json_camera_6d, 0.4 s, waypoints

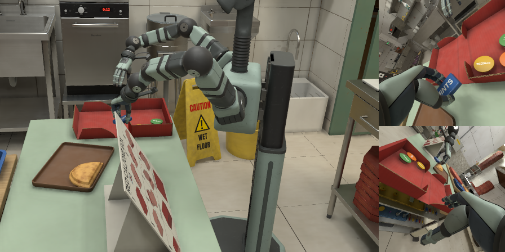R -297 -195 1998, -11 96 25, -27 22 -94, 81, tips 12 -11 103, 18 89 104, 3 89 105, -11 90 102. L -252 -27 1653, -5 90 43, 76 31 -56, 31, tips 13 -17 104, 20 -61 105, 5 -61 105, -8 -36 47. Base. Camera 1674, 5 -90 -44
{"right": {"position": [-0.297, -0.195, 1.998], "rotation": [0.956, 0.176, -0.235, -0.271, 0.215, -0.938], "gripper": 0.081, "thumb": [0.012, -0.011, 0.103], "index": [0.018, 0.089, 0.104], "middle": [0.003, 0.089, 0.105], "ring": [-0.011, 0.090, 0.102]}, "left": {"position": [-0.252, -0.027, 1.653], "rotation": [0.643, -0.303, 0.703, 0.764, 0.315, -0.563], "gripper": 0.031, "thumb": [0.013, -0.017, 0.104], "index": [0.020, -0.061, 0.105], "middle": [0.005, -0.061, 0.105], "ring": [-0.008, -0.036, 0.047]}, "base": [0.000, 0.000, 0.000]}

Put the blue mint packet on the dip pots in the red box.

{"right": {"position": [-0.298, -0.195, 1.998], "rotation": [0.956, 0.176, -0.235, -0.271, 0.215, -0.938], "gripper": 0.081, "thumb": [0.013, -0.010, 0.103], "index": [0.018, 0.089, 0.104], "middle": [0.003, 0.089, 0.105], "ring": [-0.011, 0.089, 0.102]}, "left": {"position": [-0.208, -0.044, 1.695], "rotation": [0.837, -0.206, 0.508, 0.546, 0.385, -0.744], "gripper": 0.016, "thumb": [0.015, -0.030, 0.101], "index": [0.019, -0.055, 0.104], "middle": [0.005, -0.054, 0.104], "ring": [-0.008, -0.036, 0.047]}, "base": [0.000, 0.000, 0.000]}
